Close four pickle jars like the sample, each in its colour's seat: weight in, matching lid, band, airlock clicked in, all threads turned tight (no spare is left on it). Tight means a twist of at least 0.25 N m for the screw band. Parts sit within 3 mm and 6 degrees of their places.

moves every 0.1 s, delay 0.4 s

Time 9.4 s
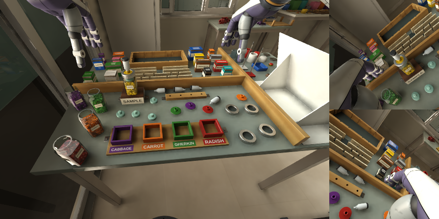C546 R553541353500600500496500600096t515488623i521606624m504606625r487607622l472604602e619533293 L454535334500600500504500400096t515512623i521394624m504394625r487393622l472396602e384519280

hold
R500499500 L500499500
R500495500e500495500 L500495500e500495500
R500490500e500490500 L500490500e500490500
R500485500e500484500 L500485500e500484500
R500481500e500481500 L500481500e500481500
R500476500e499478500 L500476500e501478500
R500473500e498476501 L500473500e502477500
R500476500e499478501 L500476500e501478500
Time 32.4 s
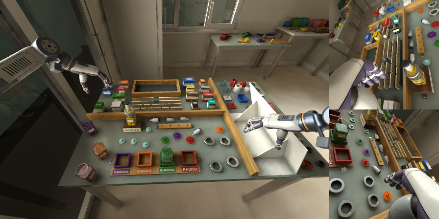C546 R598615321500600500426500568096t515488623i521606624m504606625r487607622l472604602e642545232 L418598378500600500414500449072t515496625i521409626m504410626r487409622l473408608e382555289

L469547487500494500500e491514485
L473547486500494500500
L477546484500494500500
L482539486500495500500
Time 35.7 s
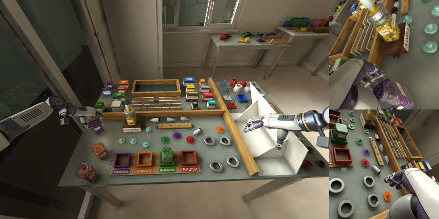C546 R598615321500600500426500568096t515488623i521606624m504606625r487607622l472604602e643545232 L403652366499600500418499443050t516486624i521420626m504421626r487424622l473426610e378577279

L544491461499514500500t503461489e494493493
L541493458499514500500i500519496m501514496l500501500
L538494455499514499500t502463490
L532497451499514499500t502466491i500518497m501513497
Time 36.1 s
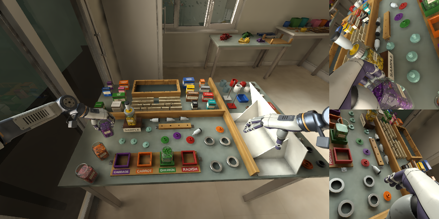C546 R598615321500600500426500568096t515488623i521606624m504606625r487607622l472604602e643545232 L423646356500600500408500460051t514487625i521421626m504421626r488424622l473426610e375573276

L525500450500513500500t501470493i499515497m500512497r501504499
L514502457500511500500t501474495i499513498m500511498r501503500
L506503468500508499500t500478496i500511499m500510498
L501502483t500480497i500510499m500509498r500502500
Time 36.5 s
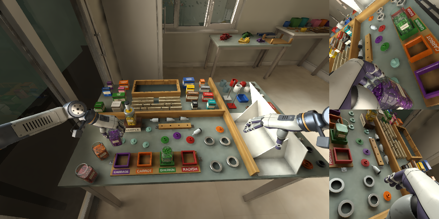C546 R598615321500600500426500568096t515488623i521606624m504606625r487607622l472604602e642545232 L440643340499600500402499478050t515486625i521421625m504421626r487424622l473427610e373571273

L500500494r500503499
L500499500499500500500t500478496i499511499
Lt501471494i499514498m501511498r500504499
L500499500t502466492i500516497m501512497
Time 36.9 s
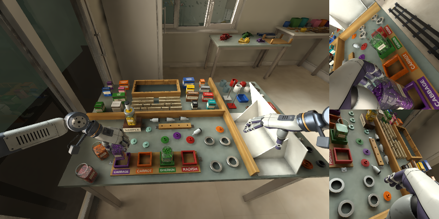C546 R598615321500600500426500568096t515488623i521606624m504606625r487607622l472604602e642545232 L447644322499600500400499494050t515486625i521421625m504421626r488424622l473427610e370571268

L500504500500501500500t502465491i500518497m501513497
L500512499500503500500i500517497m500513497e503502505
L501518499500503500500t502466492
L501519500t501468492i499516497
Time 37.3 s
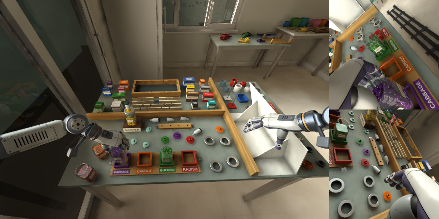C546 R598615321500600500426500568096t515488623i521606624m504606625r487607622l472604602e642545232 L447644321500600499400500495050t515487625i521421626m504421626r487425621l473427610e370571267

L500519500t501470493i499515497m500512497
L500516500t501473494i499513498m500511497
L500510499t501475495i500512498m501510498r501503500
L500504499t500476496
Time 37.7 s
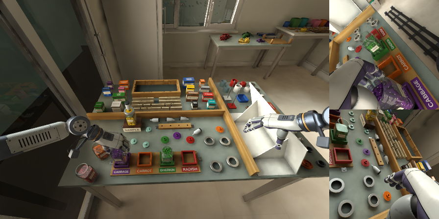C546 R598615321500600500426500568096t515488623i521606624m504606625r487607622l472604602e642545232 L447649321500600499400500498050t515486625i521421626m504421626r487425622l473427610e371573268

hold
L500501500500501501500t500475495
Lt500473495
L500501501500500500500t501469493i499514498m500511497r500504499
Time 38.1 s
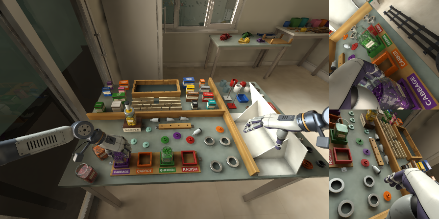C546 R598615321500600500426500568096t515488623i521606624m504606625r487607622l472604602e642545232 L447655321500600499400500498050t515487625i521421625m503422626r487425622l473427610e372576269

Lt500475495i499511498m500509498r500503499
Lt500492500i500504500m500503500r500501500
L500500500t500501500i500499500m500499500r500499500l500499500
Lt500503500i500497500m500497500r500496500l500496500
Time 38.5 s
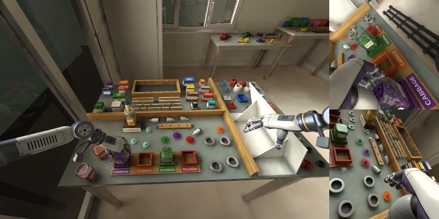C546 R598615321500600500426500568096t515488623i521606624m504606625r487607622l472604602e642545233 L447655321499600500400499499050t515487625i521422625m504422626r488425622l473427610e372576270

Lt500504500i500495500m500495500r500494500l500494500
Lt500509500i500490500m500489500r500487500l500484499
Lt500506500i500493500m500492500
Lt500503500r500493500
L501492500t500499500m500500499
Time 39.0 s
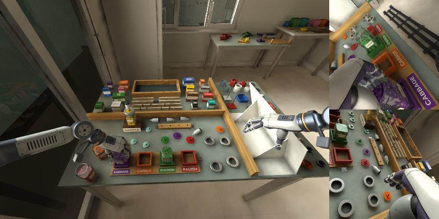C546 R598615321500600500426500568096t515488623i521606624m504606625r487607622l472604602e642545232 L447655321500600500400500499055t515490625i521419625m504420626r488423622l473425610e372576269

L500478500
L498462501500495500500t500501500i500498500m500499500r500498500l500498500
L495452502500488500500m500498500
L490448503500481500500
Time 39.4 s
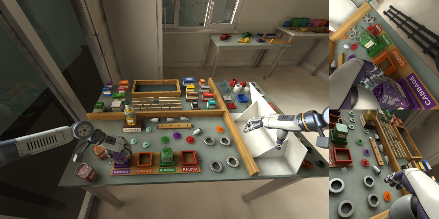C546 R598615321500600500426500568096t515488623i521606624m504606625r487607622l472604602e642545232 L447655321500600500400500499070t515496625i521411625m504411626r488411622l473410609e372576269

L482448505500477500500e486475474
L471462509500475500500e486477470
L460486513500475499500
L455512514500476499500
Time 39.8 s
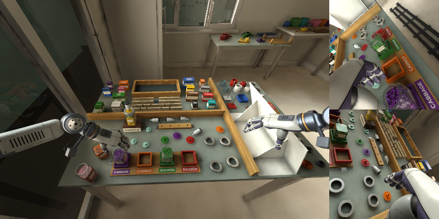C546 R598615321500600500426500568096t515488623i521606624m504606625r487607622l472604602e642545232 L446640321499600500401499488071t515496625i521410625m504410625r487409622l473409609e369570266

L456528514500476500500
L463533511500479501500
L471528509500483500500
L481517506500489500500
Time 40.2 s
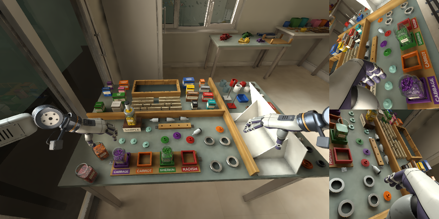C546 R598615321500600500426500568096t515488623i521606624m504606625r487607622l472604602e642545232 L433628325500600500411500455072t515497625i521410625m504410625r487409622l473410609e363562255

hold
hold
L500500500
L500500500
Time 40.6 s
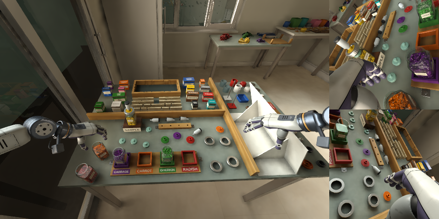C546 R598615321500600500426500568096t515488623i521606624m504606625r487607622l472604602e643545232 L419639329501600499426500433072t515497625i521410625m504410625r487409622l473410609e362562248

L500502500
L500513500501500501500
L500525500501499501500
L500533500
L500535500t500496500i500506500m500506500r500506500l500505500
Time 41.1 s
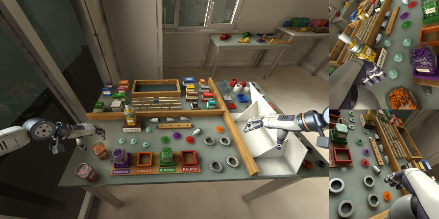C546 R598615321500600500426500568096t515488623i521606624m504606625r487607622l472604602e642545232 L418640329500600500427500431072t515497625i521410625m504410625r487409622l473410609e362563248

L500530500t500490500i500512500m500512500r500512500l500511500
L500522501t500490500i500512500m500512500r500512500l499510500
L500511501t500490500i500506500m500505500r500505500
L500505499t500498500i500501500m500500499r500504500
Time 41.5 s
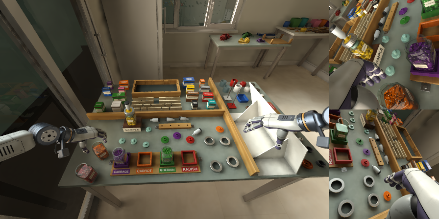C546 R598615321500600500426500568096t515488623i521606624m504606625r487607622l472604602e642545232 L418648330499600500428500431072t515497625i521410625m504410625r487409622l473410609e363565250

Lt501477496i499512498m500505498
Lt504457487i499523495m501512497
Lt506448479i499530492m501516496r500508498
Lt505450480r501509498
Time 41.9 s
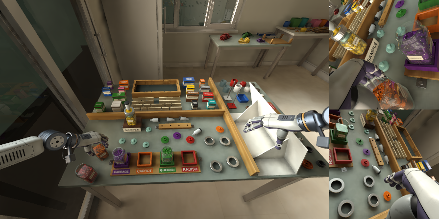C546 R598615321500600500426500568096t515488623i521606624m504606625r487607622l472604602e642545232 L418658330500600500428500431053t515488625i521420626m504420625r488421622l472422609e364569253

Lt505448477i499534490m500521495l500505500
L502493503500501500500t504454482i499531492m500519496r501507499
L504480506500503500500t502460487i500526495m500515498r500506499e499491502
L509466511500506500500t500467491i501522496m501512498r500504499
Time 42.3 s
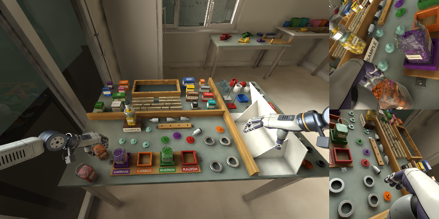C546 R598615321500600500426500568096t515488623i521606624m504606625r487607622l472604602e642545232 L418658330499600500428500431049t516484624i521420625m504420625r487423622l472422609e364569253

L517456515500510500500t499475495i501517498m501510499r500503500
L526454517500513500500t498484497i500512498m501508499r501502500
L532455517500513500500t498488498i499509499m500506499r501501500
L537460513500513500500t498491499i499507499m500505499
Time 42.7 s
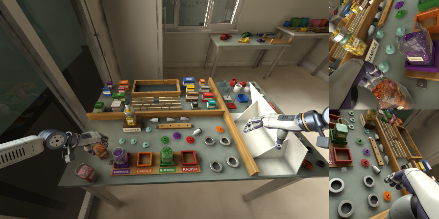C546 R598615321500600500426500568096t515488623i521606624m504606625r487607622l472604602e642545232 L419655330499600500427500432049t517485625i520421625m503421625r487425621l472426609e364568253

L542465509500513499500t499486498i500509499m500506499
L546472503500513499500t500475496i500514498m500508498r500502500
L551478498500513500500t502461490i500520496m500512497r500504499e515497532
L552488493500513500500t504454485i499524494m501514496r500505499
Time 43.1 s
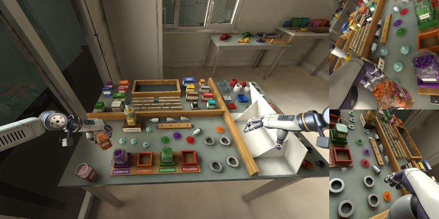C546 R598615321500600500426500568096t515488623i521606624m504606625r487607622l472604602e642545232 L428638337499600500417500444051t515487624i521422625m504421626r488424622l472426609e366565259

L552498488500514500500i499525494m501515496l500501500
L550509483500513499500t504457487i499524495
L545518479500513499500t503461489i499522495m500514497
L536527475500513500500t502468492i499519496m500512497r500504499
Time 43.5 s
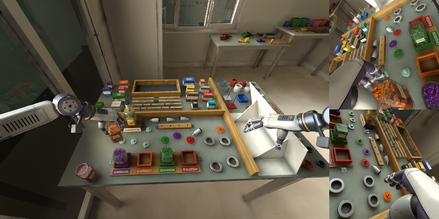C546 R598615321500600500426500568096t515488623i521606624m504606625r487607622l472604602e643545232 L446626339500600500408500460050t514487624i522422625m504422625r488424622l472426609e370565271

L528533473500513500500t501476495i499515497m500509498r500502500e513515512
L519533475500511500500t500482497i500511498m500508498e510515507
L512528481500509499500t499486498i500509499m500506499r500501500e507512504
L506519488t499487499e504509501
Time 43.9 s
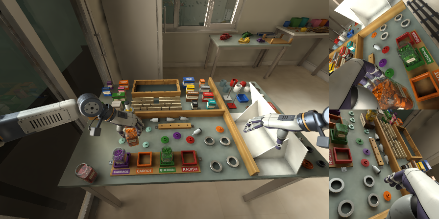C546 R598615321500600500426500568096t515488623i521606624m504606625r487607622l472604602e642545232 L466629332500600500402500478050t515486625i521422626m504422626r487425622l472427609e377568281

L501509494500502500500t500480498i499511499m501507499
Lt502470494i499516497m501510498r500503499
Lt503459489i499521496m501512497r501504499
Li500521495m500513497
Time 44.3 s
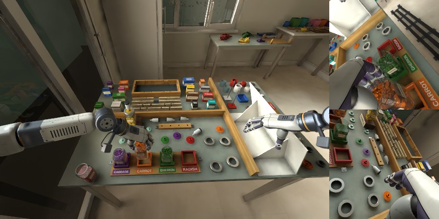C546 R598615321500600500426500568096t515488623i521606624m504606625r487607622l472604602e642545232 L475642323500600500400500494051t515488624i521422625m504422626r487425622l472427609e382574285

L501500500t502463490l500501500
L502506501t502465491i499520496m500512497
L503514500500501500500t502469493i499517496m500511497r500503500
L502519500t501474495i499515498m500510498r500502500
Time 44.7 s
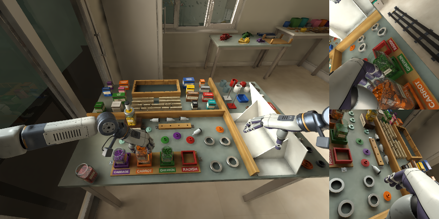C546 R598615321500600500426500568096t515488623i521606624m504606625r487607622l472604602e642545232 L475645322500600500400500496050t515487625i521422626m504422626r487425621l472427609e382576285

L501520500t501478496i500513498m501509498
L500517500t500480497i500512498m501508498
L500513499t500481497i500511498
L500507500t500480497i499512498
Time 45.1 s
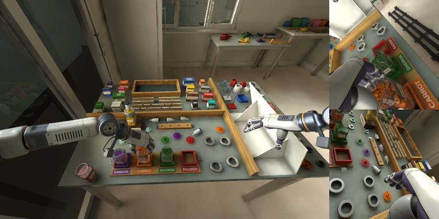C546 R598615321500600500426500568096t515488623i521606624m504606625r487607622l472604602e642545232 L476648322500600500400500496050t515487625i521422626m504422626r488425622l472428609e383577286

Lt501472495i499515498m500509498
Lt502466493i499518497m500511498r500503500
Lt502464491i499519496m500511497
L500500500
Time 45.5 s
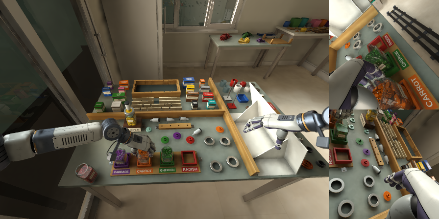C546 R598615321500600500426500568096t515488623i521606624m504606625r487607622l472604602e642545232 L476655322500600500400500497051t515488625i521422626m504422626r487425622l472428609e385581286

Lt501482498i500510499m500506499r500502500
Lt500501500i501500500m501500500r501500500
L500499500t500502500i500498500m500498500r500497500l500498500
Lt499504500i500496500m500495500r500495500l500495500
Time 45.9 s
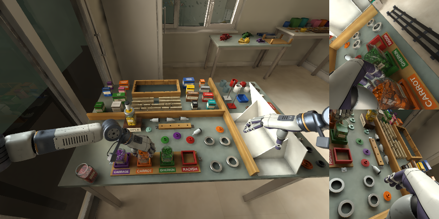C546 R598615321500600500426500568096t515488623i521606624m504606625r487607622l472604602e642545232 L476655322500600500400500497050t515487625i521422626m504422626r487425622l472428609e385581286

Lt499508500i500489500m500489500r500486500l500485500
Lm500491500l500483499
Lt500503500i500494500
L500498500t500499500
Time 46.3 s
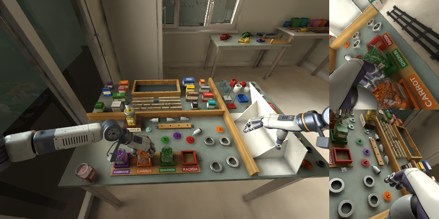C546 R598615321500600500426500568096t515488623i521606624m504606625r487607622l472604602e642545232 L476655322500600500400500497054t516490625i521421626m504421626r488425622l472428609e385581286

L500485500
L498470500t500501500i500499500m500498500r500498500l501499500
L490461497500501500500t500501500
L478461493500503500500l500499500
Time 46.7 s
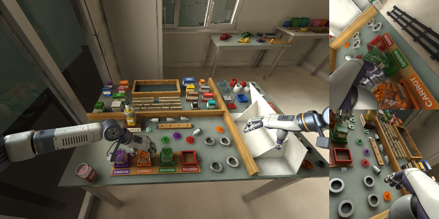C546 R598615321500600500426500568096t515488623i521606624m504606625r487607622l472604602e642545232 L476655322500600500400500497071t515497625i521411626m504411626r488412622l472410609e385581286

L463470488500506500500e475478475
L452482485499507500500
L446492484499507500500
L445497484499507500500
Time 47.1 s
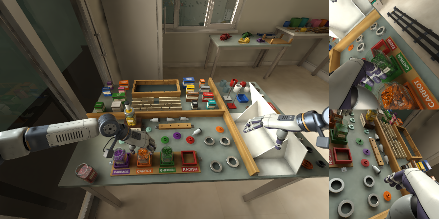C546 R598615321500600500426500568096t515488623i521606624m504606625r487607622l472604602e642545232 L475645321500600500400500497071t515497625i521410626m504410626r488410622l472408608e382577284

L446502483500508500500
L446504483500508500500
L445506483499507501500
L445506484499507501500
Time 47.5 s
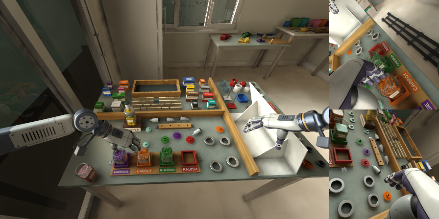C546 R598615321500600500426500568096t515488623i521606624m504606625r487607622l472604602e642545232 L457636316500600500400500506072t515497625i521410626m504409626r488409622l472408608e371569271

L447507484500507501500
L450507485500507500500
L458506487500506500500
L469504491499505500500
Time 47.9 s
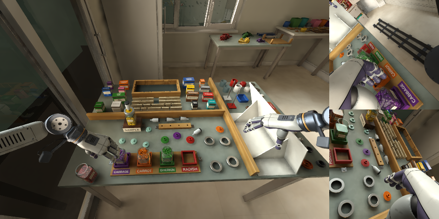C546 R598615321500600500426500568096t515488623i521606624m504606625r487607622l472604602e642545232 L435637309500600500401500516072t515497625i521410626m504409626r488409622l472408608e364565255

L484502495
hold
L500500500500500501500
hold
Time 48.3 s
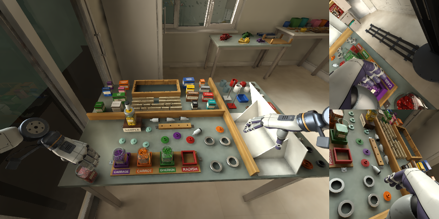C546 R598615321500600500426500568096t515488623i521606624m504606625r487607622l472604602e642545232 L415640303501600500403501525072t515497625i521410626m504409626r488409622l472408608e362562244

hold
L499512501
L499525501501500500500
L500534501e503508513
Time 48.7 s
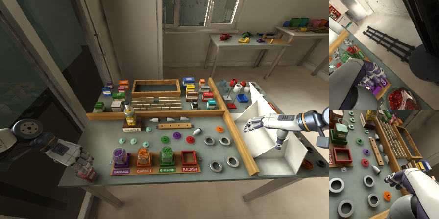C546 R598615321500600500426500568096t515488623i521606624m504606625r487607622l472604602e642545232 L411641301500600500404500528072t515497625i521410626m504409626r488409622l472408608e361561243

L500535501t500496500i500503500m500506500r500505500l500505501
L500529501t500490500i500509500m500512500r500511500l500512501
L500522499t500490500i500510500m500512500r500511500l500513500
L500511500t500490500i500509500m500505500r500510499l500504500
